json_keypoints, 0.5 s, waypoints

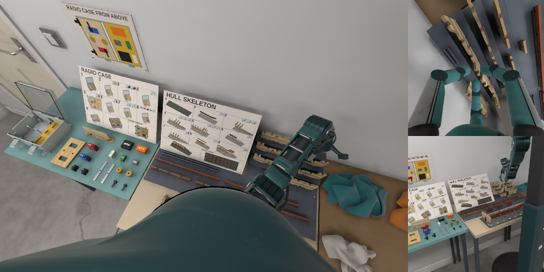R 517 -339 949, 9 -1 -100, -38 92 -4, 25, tips 0 -21 153, 18 10 152, -18 10 152. Base. Camera 99 11 1642, 52 9 -85, 16 -99 0
{"arm": {"points": [506.0, -338.3, 1069.0, 525.5, -360.2, 950.4, 508.3, -318.4, 948.5], "thumb": [0.0, -21.3, 152.7], "index": [17.9, 10.3, 152.2], "middle": [-18.1, 10.4, 152.4]}, "base": [0.0, 0.0, 0.000]}

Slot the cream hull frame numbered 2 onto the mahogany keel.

{"arm": {"points": [512.5, -349.3, 1058.0, 532.6, -372.6, 939.8, 517.2, -330.4, 937.5], "index": [18.1, 10.3, 152.2], "middle": [-18.2, 10.4, 152.4]}}
